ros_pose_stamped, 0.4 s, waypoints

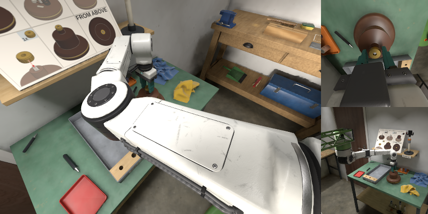R 905 -106 165, 0 0 -100, -99 -16 0, 43. Base. Head -40 53. Camera 499 148 632, 46 -38 -80, -64 -77 0
pose: {position: {x: 0.9050, y: -0.1060, z: 0.1646}, orientation: {x: 0.762, y: -0.648, z: 0.000, w: 0.001}}
gripper: {position: 0.0432}
base: {forward: 0.0000, left: 0.0000, turn_left: 0.000}
head: {pan: -0.699, tilt: 0.931}

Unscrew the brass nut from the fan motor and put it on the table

pose: {position: {x: 0.9049, y: -0.1066, z: 0.1646}, orientation: {x: 0.431, y: -0.902, z: -0.001, w: 0.001}}
